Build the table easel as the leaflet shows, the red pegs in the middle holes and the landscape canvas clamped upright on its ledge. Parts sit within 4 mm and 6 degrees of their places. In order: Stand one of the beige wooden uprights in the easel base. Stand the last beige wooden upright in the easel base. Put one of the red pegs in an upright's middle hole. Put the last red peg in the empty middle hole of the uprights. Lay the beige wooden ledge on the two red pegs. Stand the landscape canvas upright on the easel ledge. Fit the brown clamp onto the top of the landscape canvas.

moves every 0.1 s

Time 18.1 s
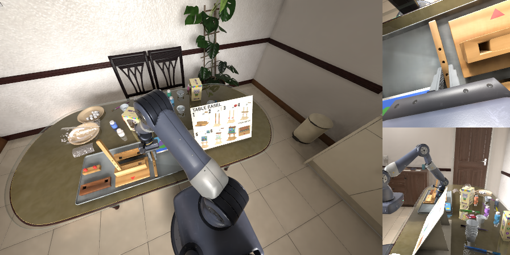C551 R442690340511594467405501469015e472567324

R501480500502501500500
R503472503507501497500
R505471506512501493500
R503478505511501494500
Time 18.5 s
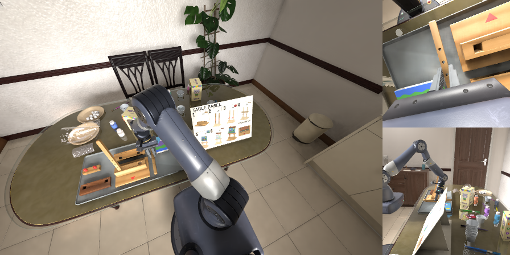C551 R443679341516596477405508471015e474559318

R502489503507501497500
R502495502503500499500
hold
hold
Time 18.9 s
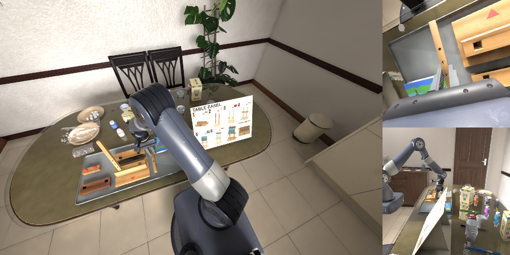C551 R443676342518597482405513472015e475556315

hold
R502491503507500499500
R503481507514501498500
R503471510521501498500
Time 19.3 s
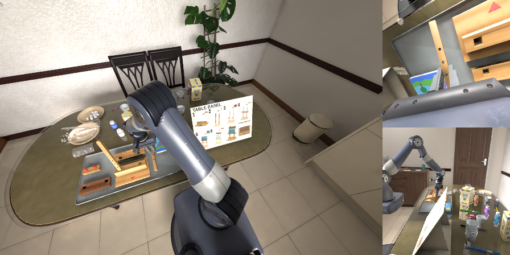C551 R444671344520598496405519475015e476553312

R501464511526500500500
R494457507532498505500
R486454500536496510500
R473456487536493515500
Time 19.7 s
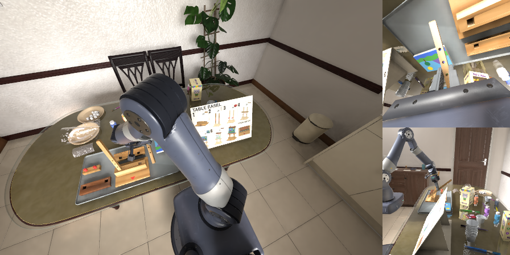C551 R439653346510589545404520481015e483540295

R465461476534490518500
R466470473531490518500
R473480475527491517500
R484494484521493515500
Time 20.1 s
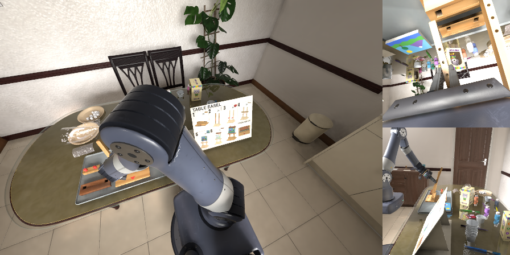C551 R426642336484563576404507474015e484536281

R493505492515495512500
R498511497508497507500
R500512498
R502509499
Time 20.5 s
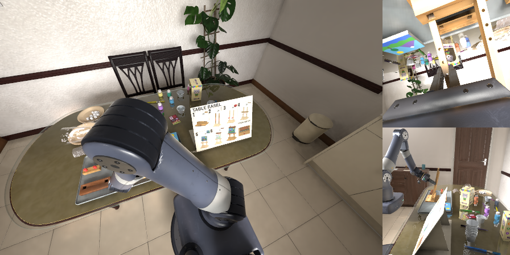C551 R424646334474550583405501469015e477541279

R502505499
hold
hold
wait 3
R500502502
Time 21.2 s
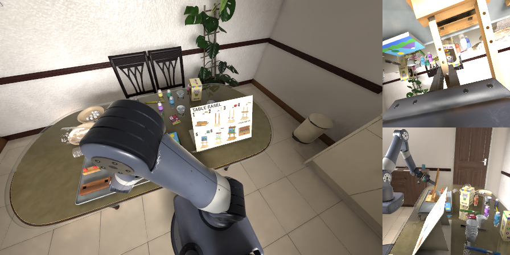C551 R424647334474550582405500469015e476541279

R500505503500499500500
R500506502
R501505500
R502506499
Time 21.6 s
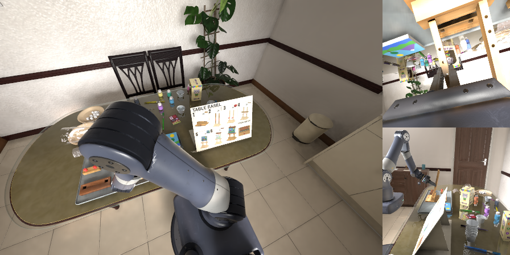C551 R424650334473550582405500468015e474543280

R502508499
R502512498
R502517497
R502514498
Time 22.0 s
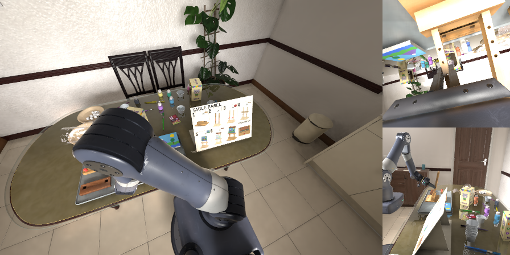C551 R424656333473550582405501468015e469546280

R502511498
R502506499
hold
R501499500
hold
R501499500500500500517
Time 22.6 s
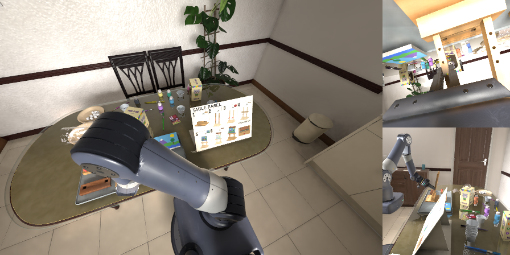C551 R425658333473550582405500468015e467549280

hold
hold
hold
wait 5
R500500501
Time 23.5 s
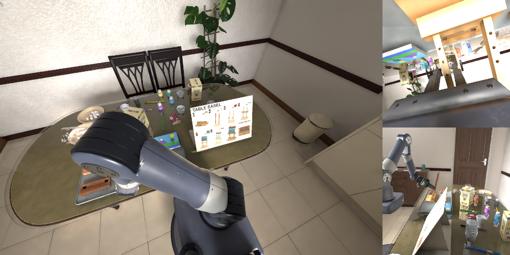C551 R425658333473550582405500468032e467548280

hold
R501500500
hold
R502498498
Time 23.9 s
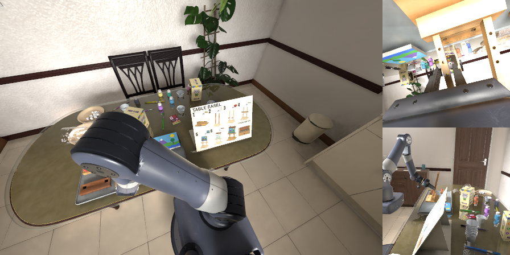C551 R425658333473550582405500468032e467549280

R504493490499501500500
R506488480498503502500
R504487476495509509500
R497488476491517517500
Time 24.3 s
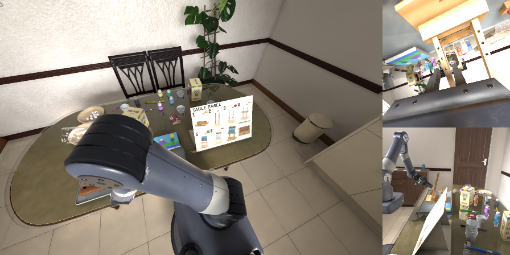C551 R426654326475552582403493475032e470545275

R484490477487523524500
R472491477484526528500
R462494480483528529500
R453496485483529530500
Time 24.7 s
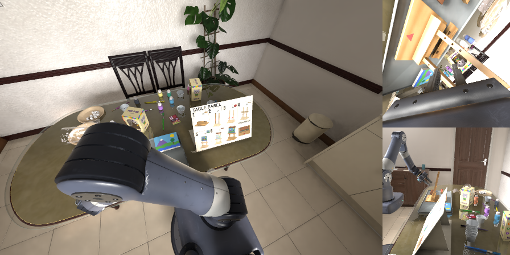C551 R411650315484562577417450524032e471545270

R447498491482528531500
R444501496482527531500
R442504501482527531500
R440506504482527531500
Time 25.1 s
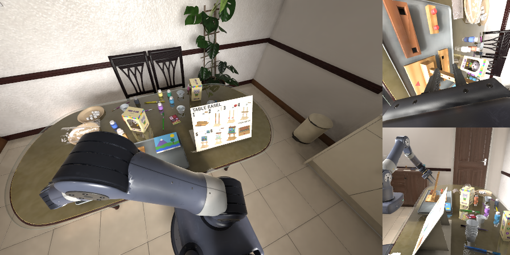C551 R386651314483574565466433566032e462552272

R440509508482527531500
R440512511481527532500
R443516513481526532500
R448519513481525531500
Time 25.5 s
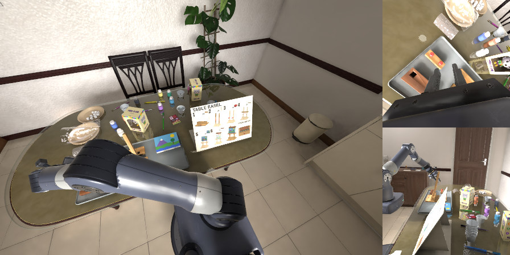C551 R360658319470579553528454584032e451567278

R456523512480524530500
R466524511481521527500
R478523508484517523500
R489523505488513518500
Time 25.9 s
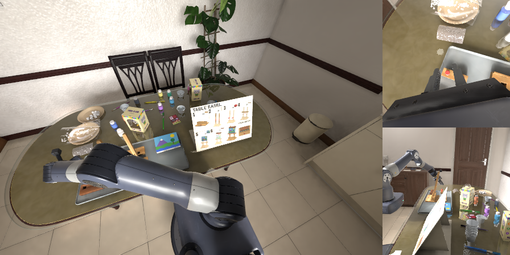C551 R347667322457578544561489578032e445579284

R496520502493507510500
R500517501
R502511501
R502505500
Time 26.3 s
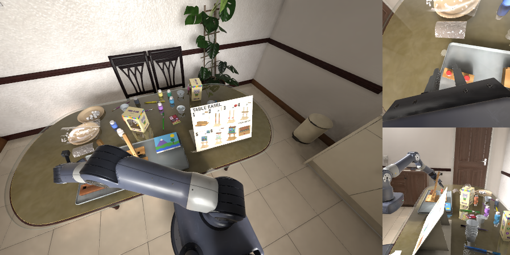C551 R346675323453577542566500575032e444584285

R501501500
hold
hold
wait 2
R501508500
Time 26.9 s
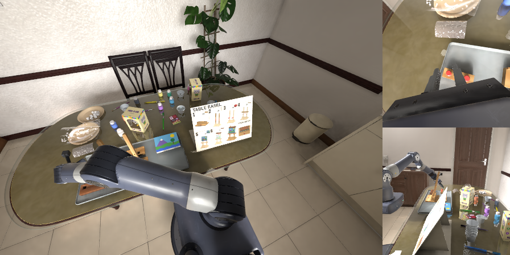C551 R346675323452577542566500575032e444584285

R501516500
R501518500
R501513500501500501468
R502508500
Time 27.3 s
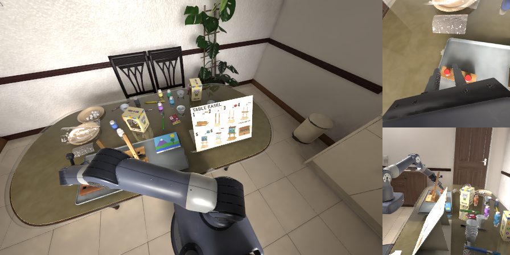C551 R346682323452577543566499575030e442589285

R501503500
hold
hold
hold
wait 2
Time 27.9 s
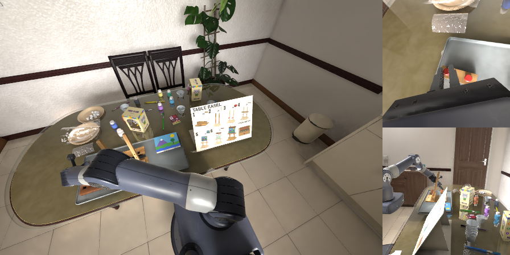C551 R346683323452576543566499575015e442589285

R501490499
R502479499501498498500
R506473498506489492500
R510475497510482486500
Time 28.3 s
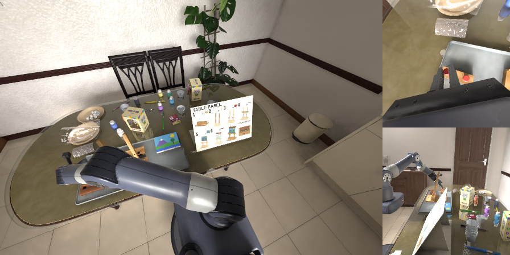C551 R347676322453577543560493579015e444584285

R509483497508486488500
R506492498504492493500
R503497499502497497500
hold
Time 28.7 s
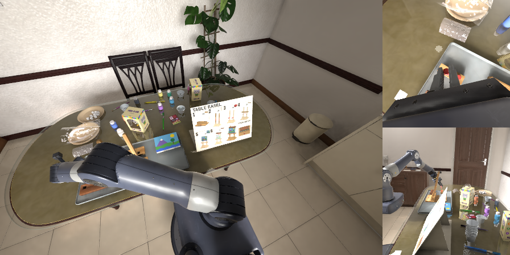C551 R349671322457580542546479586015e445580284

R501499499500500500500
hold
R502498500500499500500
R506496498503495496500
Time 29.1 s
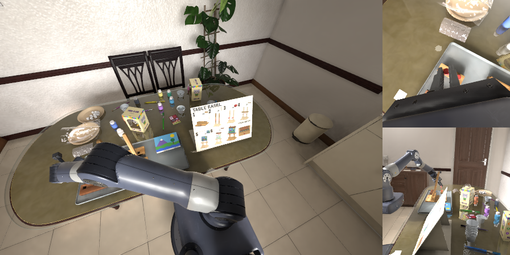C551 R349671321457580542546479586015e445580284

R511493496506490492500
R517491492508485488500
R524489489510480485500
R533488486513475481500
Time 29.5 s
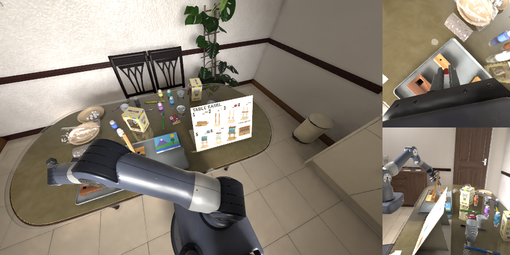C551 R356668318461582542520463591015e449573282

R540488484515470478500
R544489483515468476500
R545490483516468476500
R545492484516468476500
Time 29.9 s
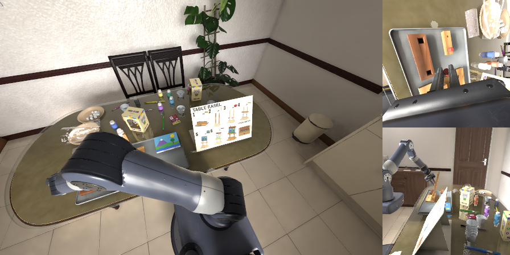C551 R377663310471584546455446571015e457559278

R545493485515468476500
R543495487515468476500
R540496490515468476500
R537497493516467476500
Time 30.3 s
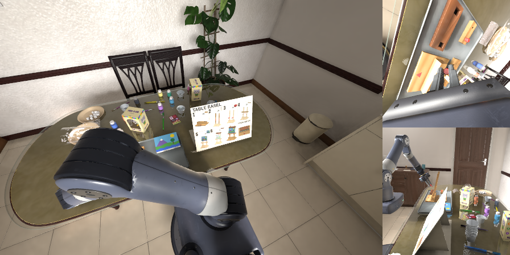C551 R393661305477583551416457532015e464550273

R532498497515468477500
R524499502514471478500
R517500506513474480500
R508501510510479483500
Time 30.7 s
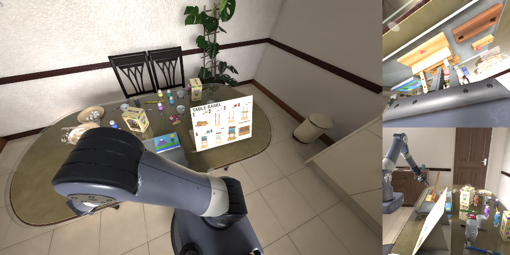C551 R404661306479578559403490479015e467547271

R502502513507484487500
R498503515504492493500
R497502515
R497501510
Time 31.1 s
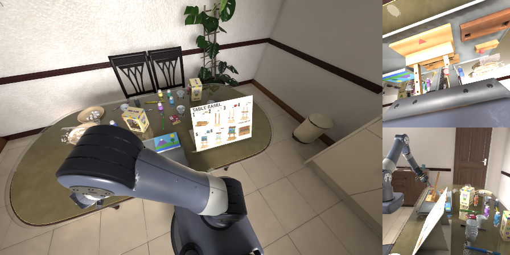C551 R403662312481577560405501469015e466549273

R499500504500499501500
hold
R501499501
hold
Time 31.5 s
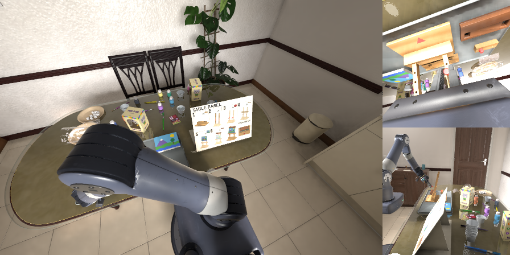C551 R403662312479577560405500468015e466549274

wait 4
R501500501500501500500
R500500502500501499500
R500500503
R500500504
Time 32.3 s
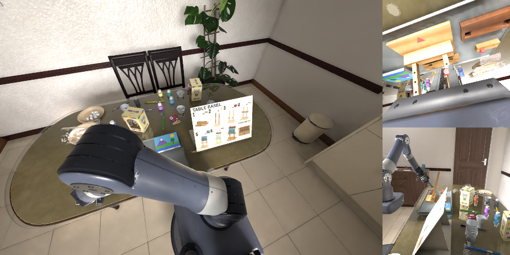C551 R402662313481577560405501469015e465550274

R499500504
R499500504
R499500505
R499500505
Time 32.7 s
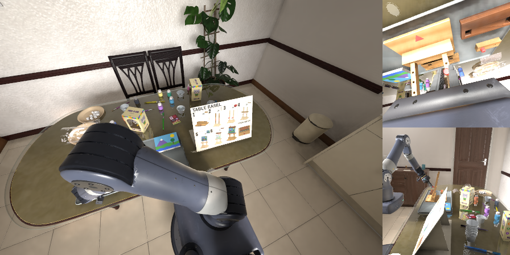C551 R402663315481577560405501469015e465550275

R500500503
hold
hold
R500500504
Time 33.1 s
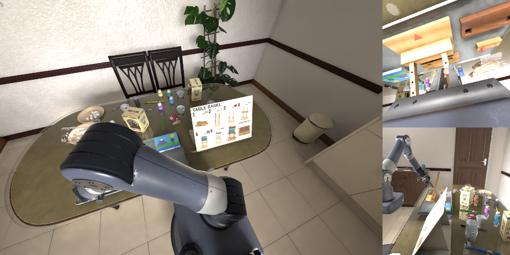C551 R402663316481577560405501469015e464550276

R499501507
R498501508
R499501506
R500501503
